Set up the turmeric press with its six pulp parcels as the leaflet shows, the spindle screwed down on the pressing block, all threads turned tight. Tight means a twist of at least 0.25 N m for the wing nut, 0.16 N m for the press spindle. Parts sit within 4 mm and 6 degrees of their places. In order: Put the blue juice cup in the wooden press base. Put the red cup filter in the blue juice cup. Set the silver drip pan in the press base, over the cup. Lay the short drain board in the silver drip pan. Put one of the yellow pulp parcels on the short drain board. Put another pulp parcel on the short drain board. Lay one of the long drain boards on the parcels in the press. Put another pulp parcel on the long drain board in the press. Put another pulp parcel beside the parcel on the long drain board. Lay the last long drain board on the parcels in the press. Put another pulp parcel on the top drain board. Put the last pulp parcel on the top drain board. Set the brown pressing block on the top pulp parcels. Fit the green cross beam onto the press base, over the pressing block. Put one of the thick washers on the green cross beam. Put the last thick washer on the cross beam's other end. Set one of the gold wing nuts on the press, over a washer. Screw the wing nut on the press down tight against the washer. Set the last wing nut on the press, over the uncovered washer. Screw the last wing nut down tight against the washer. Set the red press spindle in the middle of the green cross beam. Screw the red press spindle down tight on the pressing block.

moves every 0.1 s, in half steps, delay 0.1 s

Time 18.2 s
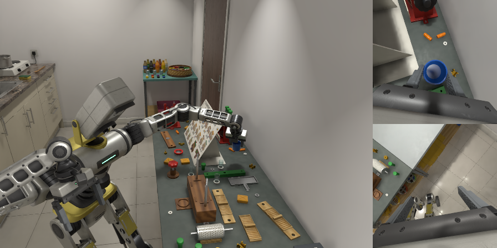C525 R431644401525596485449500414110e360622377 L577688587518587545593500463052e498637584

L443480413498520501500
L445480412500524500500
L448480412501528502500
L447480411499530503500e495488503
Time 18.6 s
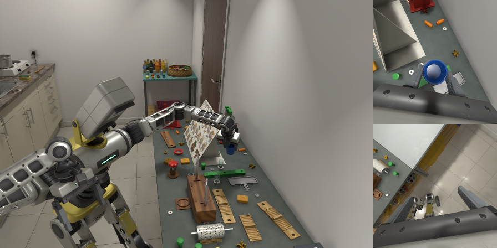C525 R431644401525596485449500414110e360622377 L565683568525587542587499450052e494637589

L446480409498530501500
L446480409499532503500
L444482410499532503500
L447482411500532500500
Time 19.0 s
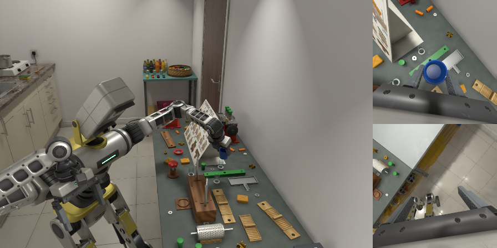C525 R431644401525596485449500414110e360622377 L551678546535587534570500429052e495634588

L446482409501532502500
L446484409499532503500e517466466
L446488409498530501500
L444492410498530501500
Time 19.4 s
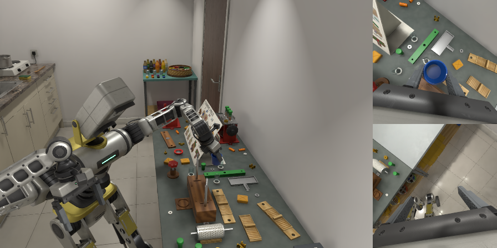C525 R431644401525596485449500414110e360622377 L541674528541587526554500416052e497630583

L443500408499532503500
L443506408501532502500
L443510408500532500500e522468436
L444514410498532501500e519470430
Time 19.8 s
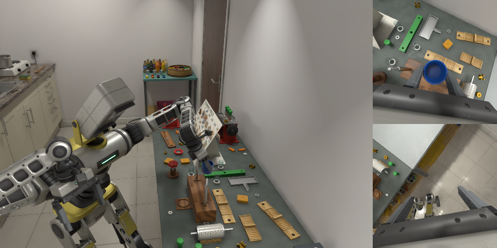C525 R431644401525596485449500414110e360622377 L528674508546588516532501405052e503623572

L444516410498532501500
L444516410500532500500
L446516409500530500500
L444516410498530501500
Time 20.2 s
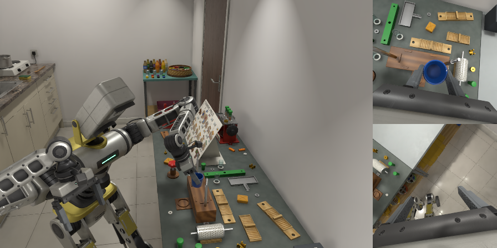C525 R431644401525596485449500414110e360622377 L516677488548588504508501400052e507618555

L444516410498532501500e502488413
L444516410500532500500
L442516411500532500500
L442516411498532501500
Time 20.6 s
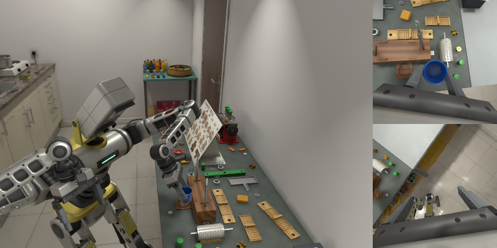C525 R431644401525596485449500414110e360622377 L503681468548588493484501401052e508615535

L444516410498530501500
L443516413500530500500
L449514421500528500500
L456510433500524500500
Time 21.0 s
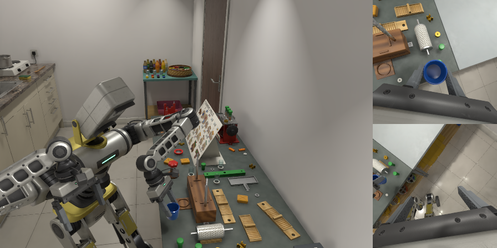C525 R431644401525596485449500414110e360622377 L489685446544588481459501409052e504618512

L470508453498516501500
L483506471498510501500
L492502486
L496500498500502500500e496496498
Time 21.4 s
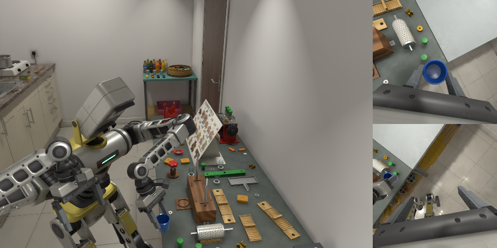C525 R431644401525596485449500414110e360622377 L483687437541588476449500414052e502620506

Le497492502
hold
hold
B500500501
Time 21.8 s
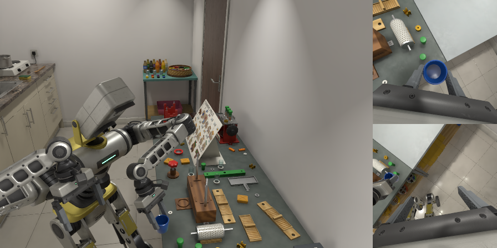C525 R431644401525596485449500414110e360622377 L482687436541588476449500414052e501619506

B500500507
B500500517
B500500529
L503500501 B500500541
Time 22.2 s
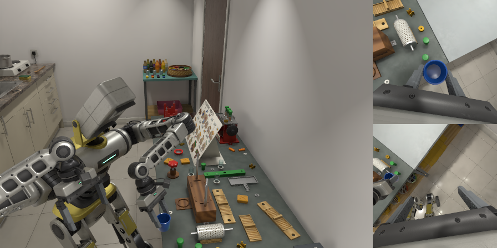C525 R434644402526596486452500412110e363622376 L484687439542588477452500412052e501619508

R503500501 B500500551
B500500559
B500500566
B500500571
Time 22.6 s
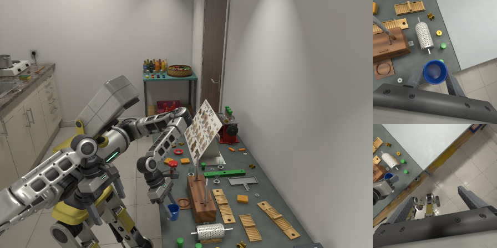C525 R452644410528596491469500405110e389621371 L494687457545588486470500405052e497619529

L501500502 B500500574
B500500575
B500500574
B500500571
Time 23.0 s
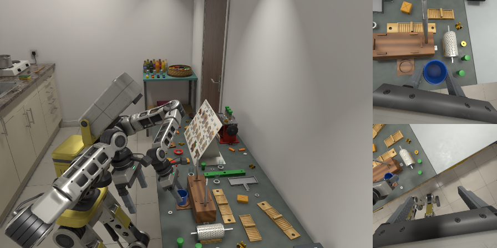C525 R471644424529596498492500400110e418621371 L501687479547588496492500400052e487619550

B500500565
B500500558
B500500549
B500500539
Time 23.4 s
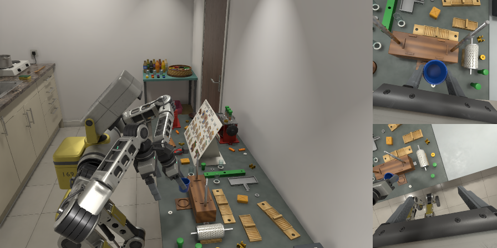C525 R483644438529596503510500401110e441621376 L503687498547588505511500401052e476619565

L498498498 B500500528
B500500516
R498500498 L500500498
L500500498
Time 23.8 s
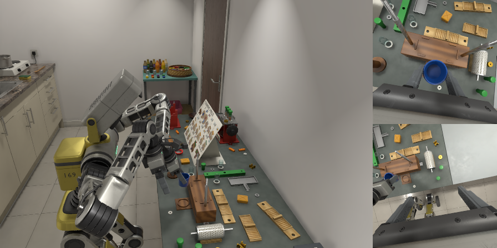C525 R486644443529596505516500401110e448621379 L502687504547588508516500401052e472619569

hold
hold
hold
L500514500
L500532498
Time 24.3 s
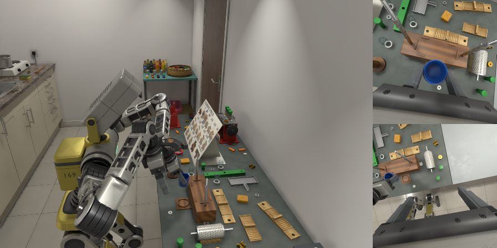C525 R486644443529596505516500401110e447622379 L502687503547588508516500401052e472619568

L500552498
L500564498500502500500
L498562498
L498552500
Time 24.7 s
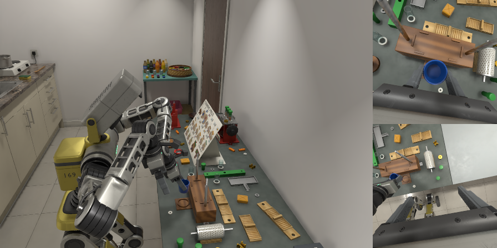C525 R486644443529596505516500401110e447622379 L502699503547588508515500401052e475626566

L500536500
L500522498
L500510498
hold
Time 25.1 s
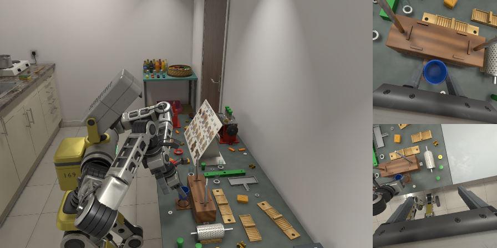C525 R486644443529596505516500401110e447622379 L502706502547588508515500401052e476629565

hold
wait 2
L500512502
L499524504
L500526502
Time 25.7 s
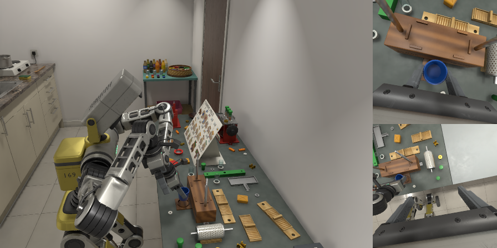C525 R486644443529596505516500401110e447622379 L502707503547588507515500401052e476630565

L500522500
L500520500
L500518500
L500516500
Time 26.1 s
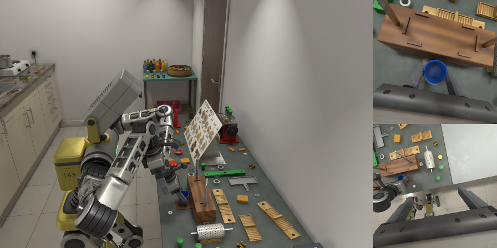C525 R486644443529596505516500401110e447622379 L502713503547588507515500401052e477634564

L500514500
hold
L500502500500498500500
hold
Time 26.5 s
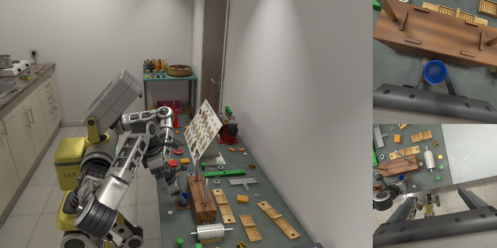C525 R486644443529596505516500401110e447622379 L502715503547588508515500401052e477635563

L500502500500500500500
hold
hold
L500502500500500500514
hold
